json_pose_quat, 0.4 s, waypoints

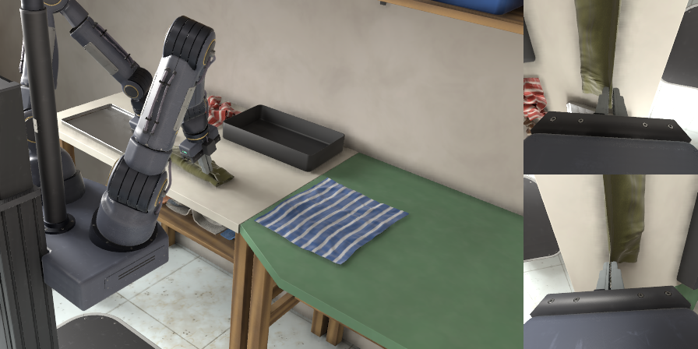R 392 -107 62, 33 0 -94, 94 0 33, 2. L 393 93 63, 33 0 -95, -95 0 -33, 7. Base. Camera -753 -1172 919, 70 53 -49, 63 -77 7
{"right": {"position": [0.392, -0.107, 0.062], "rotation": [0.117, 0.696, 0.698, 0.117], "gripper": 0.002}, "left": {"position": [0.393, 0.093, 0.063], "rotation": [0.117, -0.698, 0.696, -0.116], "gripper": 0.007}, "base": [0.000, 0.000, 0.000]}

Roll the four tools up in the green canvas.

{"right": {"position": [0.386, -0.107, 0.060], "rotation": [0.118, 0.696, 0.698, 0.118], "gripper": 0.005}, "left": {"position": [0.387, 0.094, 0.059], "rotation": [0.117, -0.698, 0.697, -0.115]}}
